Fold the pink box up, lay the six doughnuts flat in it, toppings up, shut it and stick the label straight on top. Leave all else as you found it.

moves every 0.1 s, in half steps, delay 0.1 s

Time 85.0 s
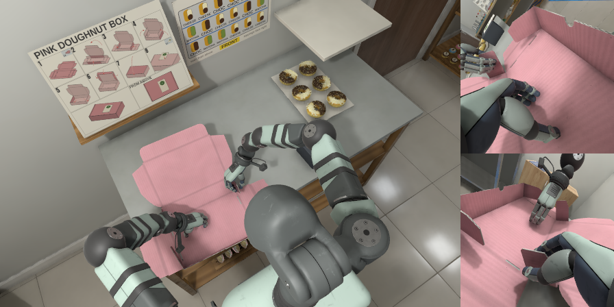C559 R489780378514595472409501459010t513526605i517549605m503549606r490550602e550689374 L450791341487599493418486445061t513497605i518423605m503424605r490424602e418680298

Rt500506500i500494500m500494500r500495500
Rt500506500r500495500 Li500501500
Rt501506498i500497499m500498499r500499499
R500500500t502514494i499494497m500496497r500497499
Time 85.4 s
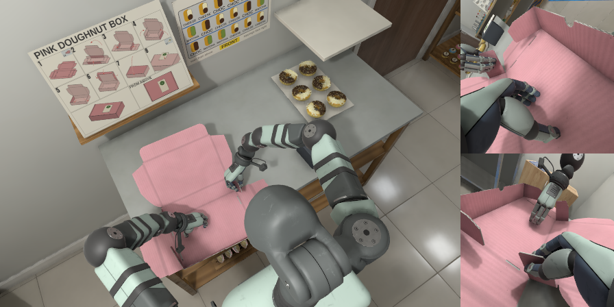C559 R489780378514595472409501459000t512531606i518543606m503544606r490545603e550689374 L450791341487599493418486445061t513497605i518424605m503424605r490424602e418680298

R499502496500502500500t503522490i499490495m501494496r500496498
R501506484504512499500 Lm500497501
R503510473512522498500t503521490i499489495m501493496
R504514473519522502500t503521491
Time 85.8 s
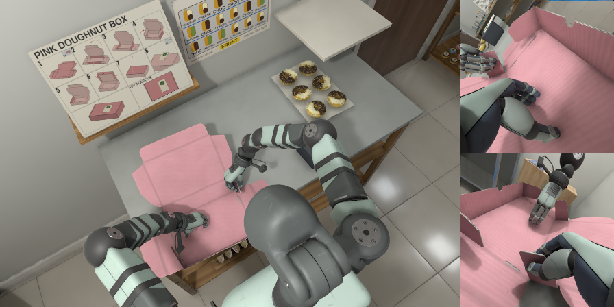C559 R488780377513595473407502462000t512533604i517542605m504544605r489545602e552688375 L450791341488599493418486445061t513497605i518424605m503424605r490424602e418680298

R505516474524518507500
R503516477526516509500
R503518477527516511500
R504520479527516513500
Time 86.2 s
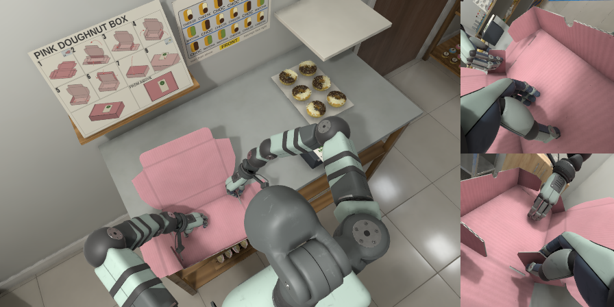C559 R488783372506599488403503476000t511533604i514542605m504543605r489545602e560687376 L450791341487599493418485445061t513497605i518424605m503424605r490424602e418681298

R504522481525516513500 Li500500501m500498502
R502524481525516513500
R503524485523516512500
R502522491514510507500
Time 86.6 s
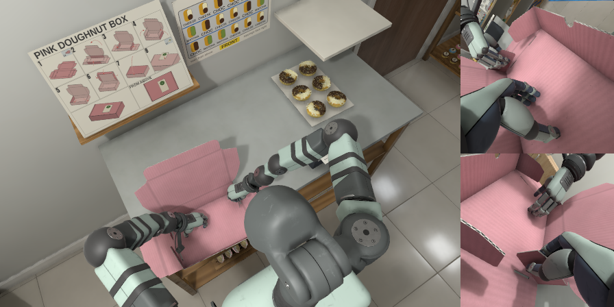C559 R488788368494599511401496489000t511533604i514542605m504543605r489545602e566692375 L450791341488599493418486445061t513497605i518425606m503424605r490424602e418681298

R503520495505504503500
hold
R502506500500502500500i502489495m499494498r501495498 Lm501498501
Li500500499
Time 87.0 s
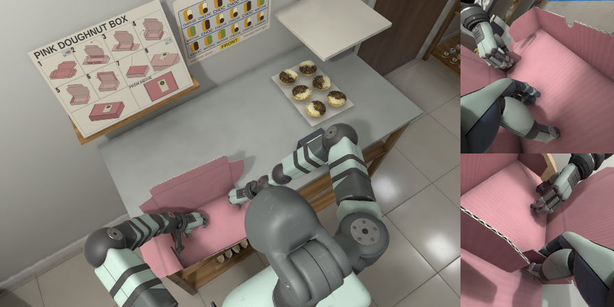C559 R488790367492598515401493491000t511533604i514542605m504543605r489545602e566694375 L450791341488599493418486445061t513497605i518424606m503424606r490424602e418681298

hold
R502504502
R499504504500498500500 L494510489495496503500
R495504505500494500500 L493506487495492503500
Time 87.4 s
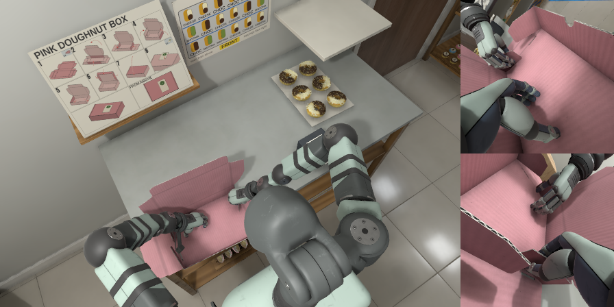C559 R488790367492598516401493492000t511533604i514542605m503543605r489545602e566695375 L450791341487599493418486445061t513497605i518424605m504424605r490424602e418681298

R492504510500492498500i502488495m501495498 L495506485495490503500
R488504513500490498500 L495508485495490503500m500501501
R490504512500492500500 L495508485496492503500m500503501
R494504511500494500500 L495508487496494503500m501505501
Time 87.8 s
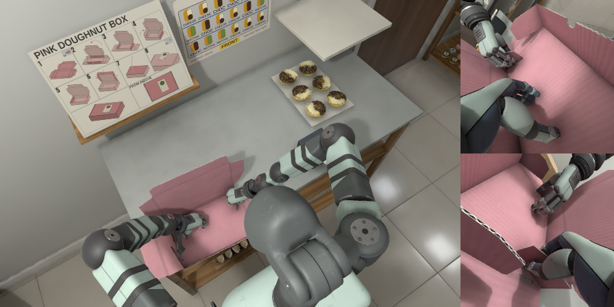C559 R486790368491599514401493485000t513534604i516543605m503543605r490543601e564694375 L450791340488599491422485439063t513497605i518424605m503419605r490424602e417680297

R498504509 L496508491495496503500m501507501
R499504506502500500500t500519491r500499500 L496508491m501508501
Lm501509501
Lm501510500
